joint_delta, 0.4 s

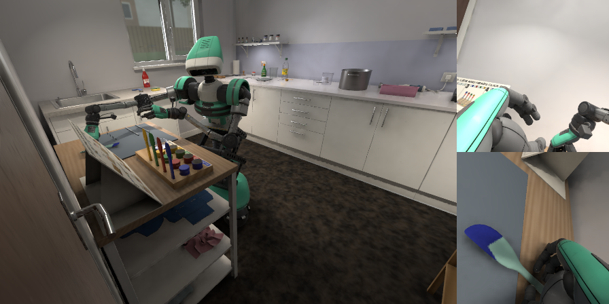R joints 87 45 -60 53 83 -69 -50, 693 -385 855, 6 -25 -97, 68 72 -14, 11, tips 17 28 107, 17 66 108, 7 43 75, -10 40 66, -21 39 59. L joints 43 3 -57 116 -34 -47 93, 499 -191 1025, 53 -80 -29, -70 -22 -67, 26, tips 15 -26 124, 23 -67 125, 6 -68 125, -10 -40 66, -22 -39 59. Torso joints 167. Base. Camera 1234 761 1347, -78 -43 -46, -47 88 -3

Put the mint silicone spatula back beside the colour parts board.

R495499500500499504500499t500500500i500500500m500500500r500500500l501499500 L500500500500500500500501t500501500i500499500m500500500r500501500l500500500 B500500500
